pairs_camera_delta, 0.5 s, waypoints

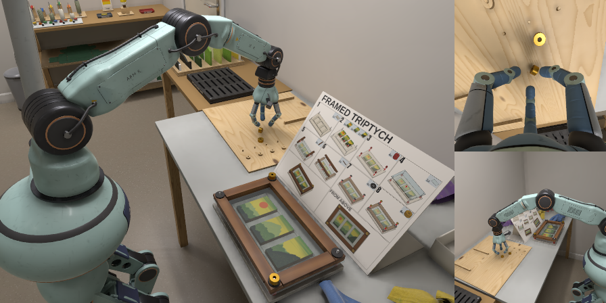R 139 -116 1201, 1 81 59, -89 -27 38, 37, tips 0 -27 147, 23 13 146, -23 13 146. Base. Camera 1478, -1 -81 -59

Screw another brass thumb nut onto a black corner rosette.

position x=+0 y=+10 z=+7 rotation rx=+0.0 ry=+0.0 rz=-0.1 grip=+1 index index_x=+0 index_y=+0 index_z=+0 middle middle_x=+0 middle_y=+0 middle_z=+0 | base forward=+0 left=+0 turn_left=+0.0
